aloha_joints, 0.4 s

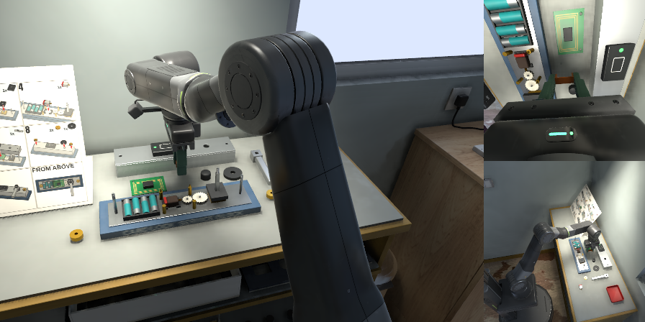R joints -19 43 59 0 78 -70, 647 138 74, 0 0 -100, 100 0 0, 35. Torso joints 333. Base. Camera -51 255 587, 76 -29 -58, -31 -95 7
[-0.340, 0.751, 1.030, 0.001, 1.364, -1.229, 0.32, 0.333, 0.000, 0.000, 0.000]

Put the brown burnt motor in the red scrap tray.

[-0.324, 0.813, 1.048, -0.002, 1.274, -1.244, 0.00, 0.333, 0.000, 0.000, 0.000]
